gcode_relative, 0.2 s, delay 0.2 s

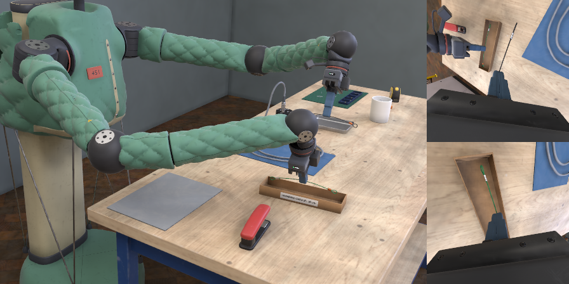R 989 -132 66, -2 42 -91, -6 90 42, 0. L 991 25 219, 2 -44 -90, -7 89 -44, 0. Camera 1392 -1455 720, -43 82 -38, 88 48 4

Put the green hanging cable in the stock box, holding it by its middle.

T1 G91 G1 X-0.2 Y1.6 Z-12.1 A-0.2 B0.1 C0.0 S12.0
T2 G91 G1 X0.0 Y-0.1 Z0.0 A0.0 B0.0 C0.0 S0.1
